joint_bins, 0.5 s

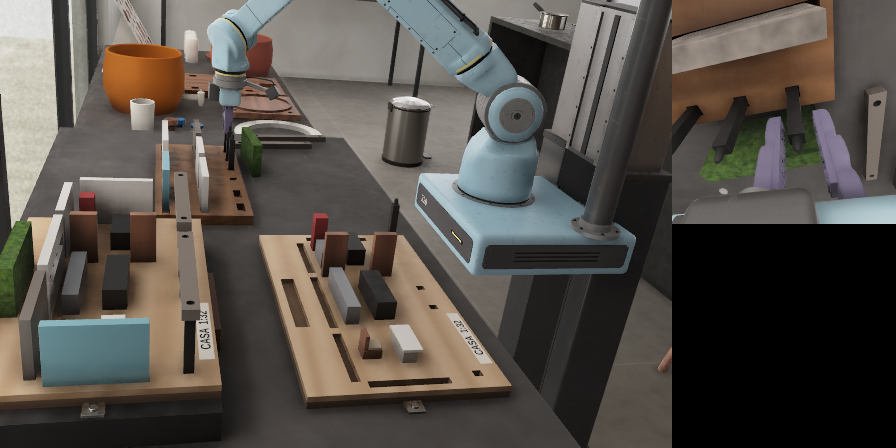R joints 14 46 -19 90 4 55 -55, 576 -246 77, 0 0 -100, 0 -100 0, 22. Torso joints 498. Base. Camera 719 1223 508, -24 -89 -40, -97 22 11

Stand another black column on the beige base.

129 132 129 128 131 123 128 79 128 128 128 128
